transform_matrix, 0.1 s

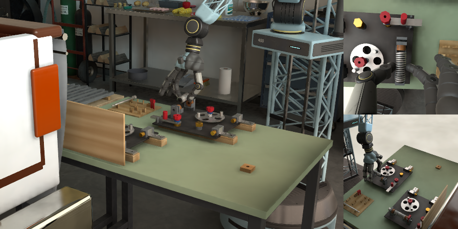R 710 36 103, 25 9 -96, 34 -94 0, 22, tips 0 -24 175, 30 95 177, 0 21 178, -30 95 176. Base. Camera 1964 1551 674, -59 -75 -32, -79 61 2
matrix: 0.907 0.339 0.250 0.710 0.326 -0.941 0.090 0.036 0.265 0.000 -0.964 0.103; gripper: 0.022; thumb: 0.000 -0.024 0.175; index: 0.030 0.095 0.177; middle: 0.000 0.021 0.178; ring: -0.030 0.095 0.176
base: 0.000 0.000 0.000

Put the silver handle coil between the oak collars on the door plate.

matrix: 0.912 0.339 0.233 0.711 0.329 -0.941 0.081 0.037 0.246 0.003 -0.969 0.098; gripper: 0.007; thumb: 0.000 -0.012 0.171; index: 0.030 0.096 0.176; middle: 0.000 0.001 0.170
